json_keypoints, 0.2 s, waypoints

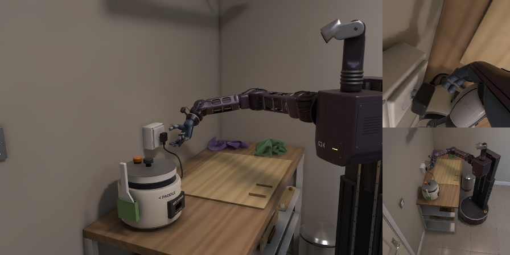R 504 -529 230, 91 41 -4, -4 0 -100, 52, tips 13 7 104, 20 72 106, 6 72 105, -8 34 55, -18 32 50. Base. Camera 849 825 588, -30 -93 -22, -95 31 -3
{"arm": {"points": [394.7, -578.4, 234.3, 505.5, -529.3, 266.2, 502.6, -529.1, 194.0], "thumb": [12.6, 6.9, 104.4], "index": [19.6, 72.1, 105.5], "middle": [5.6, 71.6, 105.3], "ring": [-8.4, 33.7, 55.3], "little": [-17.6, 32.4, 50.0]}, "base": [0.0, 0.0, 0.000]}

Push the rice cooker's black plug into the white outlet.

{"arm": {"points": [391.4, -568.1, 234.5, 505.6, -527.8, 261.8, 503.1, -527.4, 198.8], "thumb": [12.6, 11.9, 104.4], "index": [19.6, 68.1, 105.5], "middle": [5.6, 66.6, 105.3], "ring": [-8.5, 33.7, 54.9], "little": [-17.3, 32.5, 50.1]}, "base": [-0.1, 0.0, 0.000]}
